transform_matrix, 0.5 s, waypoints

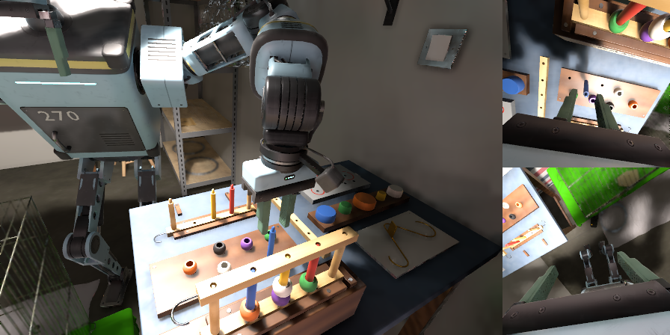R 362 47 1080, 0 0 -100, 0 -100 0, 110. L 555 456 863, 0 0 -100, 28 -96 0, 34. Base. Camera 867 341 1153, -85 19 -48, 18 98 5
right matrix: 1.000 0.000 0.001 0.362 0.000 -1.000 0.000 0.047 0.001 0.000 -1.000 1.080; gripper: 0.110
left matrix: 0.961 0.278 -0.001 0.555 0.278 -0.961 0.001 0.456 -0.001 -0.001 -1.000 0.863; gripper: 0.034
base: 0.000 0.000 0.000

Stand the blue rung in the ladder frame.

left matrix: 0.961 0.278 0.000 0.555 0.278 -0.961 0.001 0.456 0.000 -0.001 -1.000 0.831
